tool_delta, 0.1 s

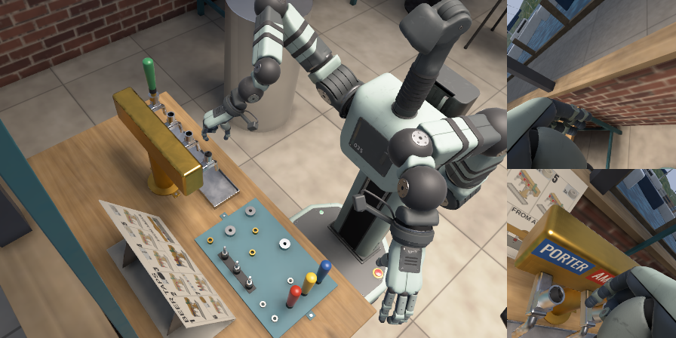R -49 953 788, 0 100 1, -99 0 -14, 30, tips 13 8 105, 12 64 106, 5 37 63, -8 34 55. L 273 695 249, -1 100 -1, 8 1 100, 81, tips 13 10 103, 18 -89 104, 3 -89 105, -11 -90 102. Base. Camera 1237, 5 81 58, 100 -7 0

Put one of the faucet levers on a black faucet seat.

R547478513500500500489t500509500i500493500m500500500r500500500 L500500500500500500500 B500500500
